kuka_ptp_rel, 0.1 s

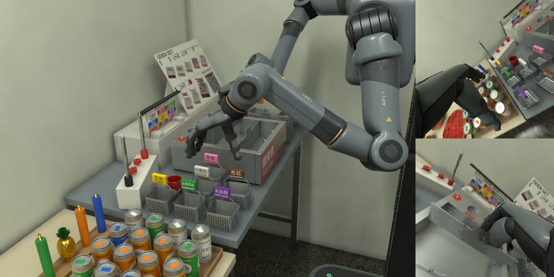R joints 79 51 -110 112 22 -59 112, 569 -66 211, 9 0 -100, 100 0 9, 0, tips 17 40 123, 24 52 125, 6 53 124, -14 43 57. L joints -17 22 25 136 37 -88 -4, 398 428 288, 0 0 -100, -100 0 0, 96, tips 17 13 122, 29 -106 123, 6 -107 125, -18 -107 121. Torso joints 786. Base. Camera 3 1278 741, 40 -82 -40, -91 -42 -5

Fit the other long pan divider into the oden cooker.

R: PTP_REL {A1 -1.07, A2 -0.78, A3 -0.10, A4 -1.32, A5 -0.95, A6 0.43, A7 0.34}
R: GRIP(0.3)
